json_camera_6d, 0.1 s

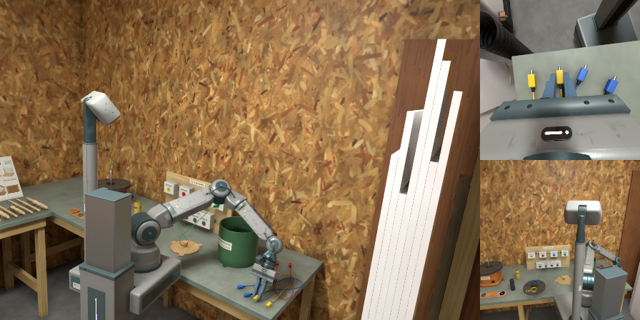R 74 577 1452, -36 91 -21, -81 -19 55, 14. Base. Camera 892, 8 -97 -22
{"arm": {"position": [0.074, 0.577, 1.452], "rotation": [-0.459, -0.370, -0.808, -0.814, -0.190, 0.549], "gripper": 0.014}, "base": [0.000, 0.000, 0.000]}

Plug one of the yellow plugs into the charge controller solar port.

{"arm": {"position": [0.079, 0.529, 1.450], "rotation": [-0.451, -0.360, -0.817, -0.824, -0.185, 0.536], "gripper": 0.000}, "base": [0.000, 0.000, 0.000]}
